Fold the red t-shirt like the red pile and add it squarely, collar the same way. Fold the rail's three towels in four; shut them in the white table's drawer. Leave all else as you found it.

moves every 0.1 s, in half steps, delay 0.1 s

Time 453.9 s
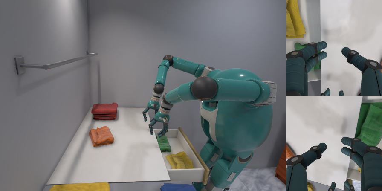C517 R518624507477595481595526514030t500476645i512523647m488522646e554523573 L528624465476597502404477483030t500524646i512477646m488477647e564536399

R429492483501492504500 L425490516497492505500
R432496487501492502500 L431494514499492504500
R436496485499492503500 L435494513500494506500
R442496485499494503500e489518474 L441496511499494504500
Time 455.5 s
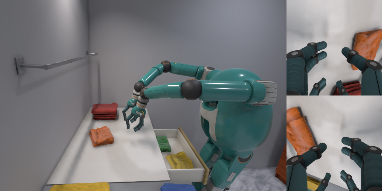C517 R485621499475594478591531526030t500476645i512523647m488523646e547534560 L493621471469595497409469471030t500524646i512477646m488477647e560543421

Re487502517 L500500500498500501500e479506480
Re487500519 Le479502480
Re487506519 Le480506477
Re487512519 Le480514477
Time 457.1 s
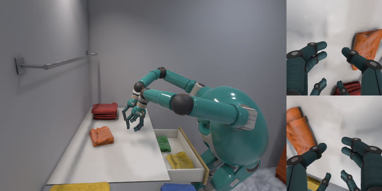C517 R485621499475594478591531526030t500476645i512523647m488523646e541548571 L493621471469595496409469471030t500524646i512477646m488477647e549557409

hold
hold
L502502499
hold
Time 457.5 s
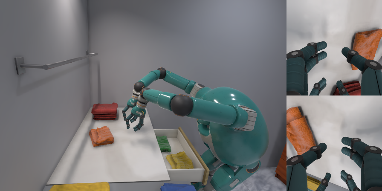C517 R485620499475594478591531526030t500476645i512523647m488523646e541549572 L493621471468595496410469471030t500524646i512477646m488477647e548558409

hold
R478502497t500498500i500502500m500503500 L478502499t500502500i500498500m500498500
R456502494 L457502497
R444506491500498500500m500502500 L448506496500498500500m500498500
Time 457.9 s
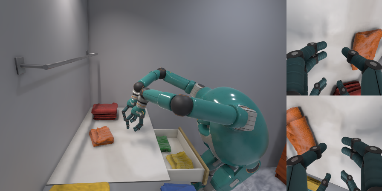C517 R483621498475594478591531526031t500475645i512523647m488523646e541550570 L492621471468595496410469471030t500524646i512477646m488477647e548558409

R442506490 L446506497
R439506488 L442508496
R437508489501498502500 L440510497501498502500
R437514489e481524447 L442514496
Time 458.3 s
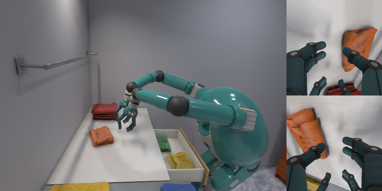C517 R470621496475594477591531527034t500474645i512525647m488525646e536555562 L479622470469595496410469470034t500526646i512475646m488475647e547562416

R442516490499498503500e482524451 L446516497501498502500
R453518490 L456520495
R462520494 L466520494499498503500
R475526494500498500500 L477528495500498500500
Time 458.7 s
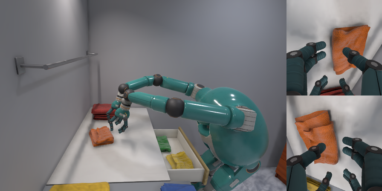C517 R458625494475594477590531529034t500474645i512525647m488525646e532561552 L468626469468595496410469469034t500526646i512475646m488475647e545567426

R484528495502498499500 L484530497
R489536497501500497500 L491536499501500497500
R493542498501500496500 L495540497501500496500
R496544499 L496542499
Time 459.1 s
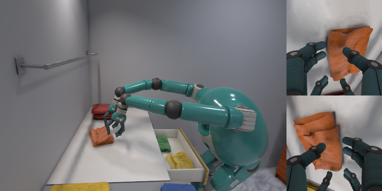C517 R454631493476594477591530530034t500474645i512525647m488525646e531568545 L464632468469595496410470468034t500526646i512475646m488475647e545572431

R497540499501500497500 L497538499501500497500
R499524498 L499522498
L500508500
hold
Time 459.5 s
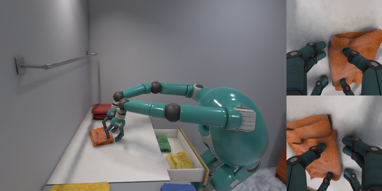C517 R453639493478595478591528530034t500474645i512524646m488525646e530573542 L464640468472596497410472467034t500526646i512476646m488475647e546577434

R500504500i500502500
L500502500
R506506500501500496500i500503501 L504504501501500496500i500499501
R513506500504500492500 L511504501502500493500
